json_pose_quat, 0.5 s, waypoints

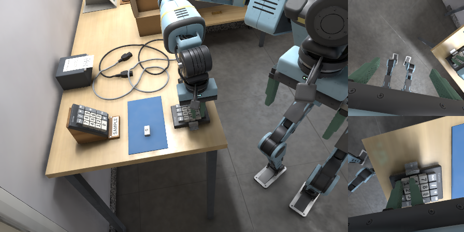R 425 -268 41, 0 0 -100, 82 -58 0, 16. L 432 13 271, 0 0 -100, 0 -100 0, 110. Base. Camera 787 105 663, -37 -52 -77, -73 68 -10
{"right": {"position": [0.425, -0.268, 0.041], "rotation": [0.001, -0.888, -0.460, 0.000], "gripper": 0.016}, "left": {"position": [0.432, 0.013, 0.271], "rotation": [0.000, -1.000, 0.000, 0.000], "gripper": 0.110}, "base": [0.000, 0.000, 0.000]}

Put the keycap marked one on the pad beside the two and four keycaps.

{"right": {"rotation": [0.002, -0.888, -0.459, 0.001], "gripper": 0.031}, "left": {"rotation": [0.001, -1.000, 0.000, 0.001]}}
